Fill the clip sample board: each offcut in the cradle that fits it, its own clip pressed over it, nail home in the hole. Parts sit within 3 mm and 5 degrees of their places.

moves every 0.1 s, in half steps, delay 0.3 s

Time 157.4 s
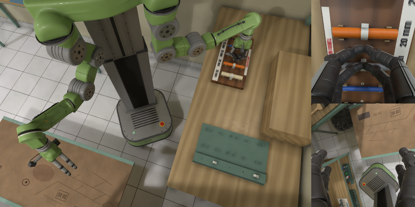C566 R373742284506595471417521551126t518426647i518574647m482574647r482426647e397715366 L606762438496599487405501532000t518507646i518495647m482494645r482506645e536710422

hold
hold
hold
L499500501
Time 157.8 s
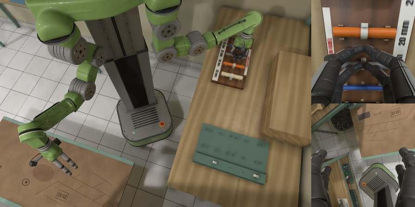C566 R374741284506595471417521551126t518426647i518574647m482574647r482426647e397715366 L606761438495599486406500533000t518507646i518494647m482494646r482507646e536709422

Lt500498499
L499500501
Lt500498498
hold
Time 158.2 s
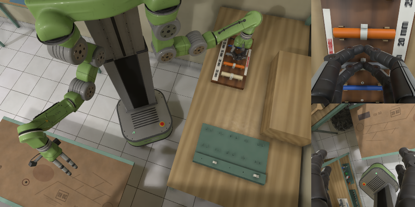C566 R374741284506595471417521551126t518426647i518574647m482574647r482426647e397715366 L605761438495599486406500533000t518507646i518494647m482494646r482507646e536709422

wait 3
Lt500501500i500499499m500499499r500501499
Lt500508500i500490500m500492500r500508500
Lt500513501i500485501m500487501r500512501
Lr500511501
Lt500506501
L499500501t500501500i500497500
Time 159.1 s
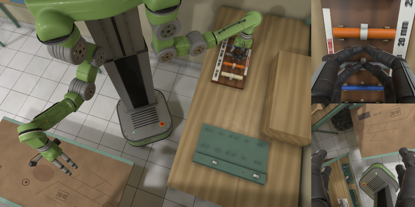C566 R374741284506595471417521551126t518426647i518574647m482574647r482426647e397715366 L605761438495599486406500533005t518512646i518491646m482490646r482510645e536709422

L497506500
L497510500t500499500
L499514499i500501500
L499512499t500499500m500501500
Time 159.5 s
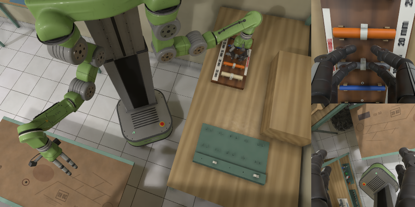C566 R374741284506595471417521551126t518426647i518574647m482574647r482426647e397715366 L605761438495599486406500533024t518520647i518480647m482481647r482519646e536709422

L499508499t500499500r500499500
hold
hold
hold
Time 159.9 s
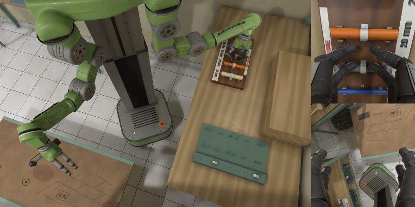C566 R374741284506595471417521551126t518426647i518574647m482574647r482426647e397715366 L605764437495599486406500533022t518519647i518481647m482481647r482519646e536710422

hold
Lt500497500i500504500m500503500r500498500
Lt500495500i500506500m500506500r500496500
Lt500495500r500495500
Lt500495500i500506500m500506500r500495500
Lt500495500i500506500m500506500r500495500
Lt500495500i500506500m500506500r500500501
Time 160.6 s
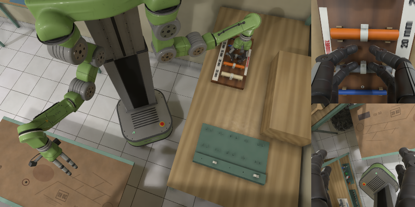C566 R374741284506595471417521551126t518426647i518574647m482574647r482426647e397715366 L605764437495599486406500533016t518516647i518484647m482484647r482517646e536710422

Lt500495500i500506500m500501500r500501500
Lt500495500i500506499m500501499
Lt500499500i500502499m500504498r500497499
L499496501t500497498i500506497m500510496r500491497
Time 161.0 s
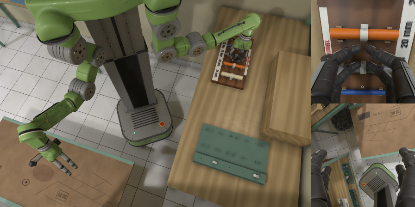C566 R374741284506595471417521551126t518426647i518574647m482574647r482426647e397715366 L605764437495599486406500533005t518511647i518489647m482488647r482514647e536710422

L499492501t500498498i500505497m500509497r500492497
L499488501t500497498i500506497m500510497r500491497
L497486500t500498499i500504498m500508497r500493498
Lr500494498
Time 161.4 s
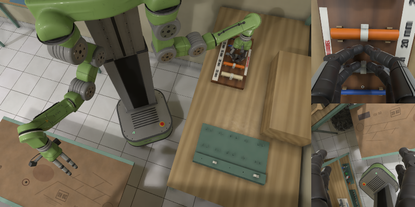C566 R374741284506595471417521551126t518426647i518574647m482574647r482426647e397715366 L605764437495599486406500533000t518507647i518494647m482489647r482514647e536710422

L497498500
hold
hold
hold
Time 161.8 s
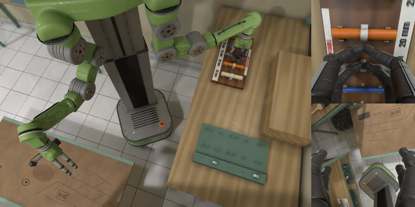C566 R374741284506595471417521551126t518426647i518574647m482574647r482426647e397715366 L605762437495599486406500533000t518507646i518494646m482493646r482509645e536709422

hold
L497496500
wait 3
L499470501t500499499i500502499m500502499r500499500
L497442497t500504500i500496500m500496500r500505501
L498422480497494500500t500510500i500489500m500489501r500509501
L498424455494488503500t500511501i500487501m500487501r500511501
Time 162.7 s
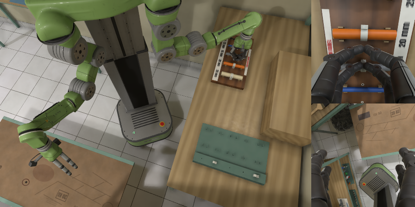C566 R374741284506595471417521551126t518426647i518574647m482574647r482426647e397715366 L605762437495599486406500533000t518507646i518494646m482494646r482508645e536709422

L500440425491480503500
Re500502500 L501460402490474504500e489474471
L500476390487472504500e488498470
L500478387486472503500i500499500e488508470
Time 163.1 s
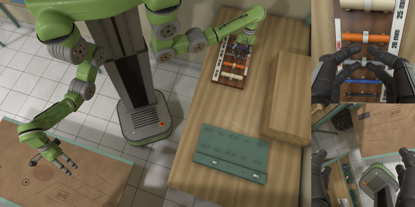C566 R374741284506595471417521551126t518426647i518574647m482574647r482426647e397715366 L605748433495599484404500529013t518516646i518486646m482486646r482515646e536701421

L500482387487470501500e486516471
Re503494503 L501482388487470501500e489516471
L501486388486470500500
L500486390486470500500
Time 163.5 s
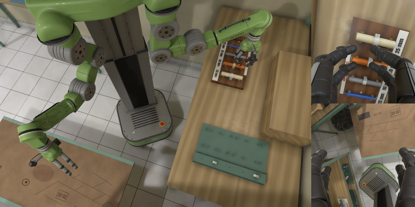C566 R374741284506595471417521551126t518426647i518574647m482574647r482426647e397715366 L606742411497597476401500511022t518519647i518481647m482481647r482520646e533699415

L498490388486470500500
L498488388486470497500
L498490388487470495500
L500492390487470495500
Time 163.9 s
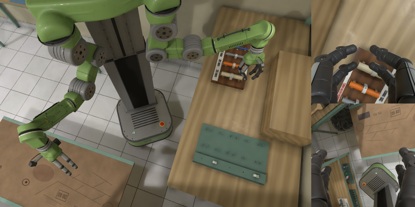C566 R374741284506595471417521551126t518426647i518574647m482574647r482426647e397714366 L606739388503595469401500489022t518519647i518481647m482481647r482520646e530701409

L500496390487470495500
L500496390486470494500
L497498390486470494500
L497498390487470493500
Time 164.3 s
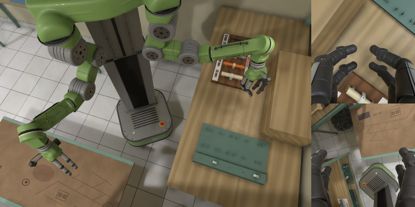C566 R374741284506595471417521551126t518426647i518574647m482574647r482426647e397714366 L606737364512592463405500468022t518519647i518481647m482481647r482520646e527703403

L498500391489470491500
L498502388489470491500
L497504390489470491500
L498506388490470490500
